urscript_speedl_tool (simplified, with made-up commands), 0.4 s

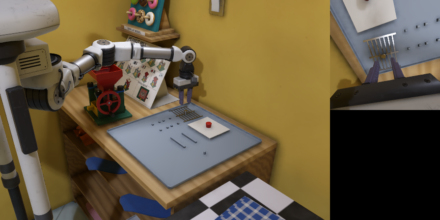R 98 621 1307, -1 100 0, -85 -1 -53, 32. Base. Camera 693, 0 46 89, 100 -1 0

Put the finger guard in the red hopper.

speedl(in_tool([0.004, -0.007, 0.007, 0.00, 0.00, 0.00]), a=5)
rq_move(180)
set_base([0.000, 0.000, 0.000])
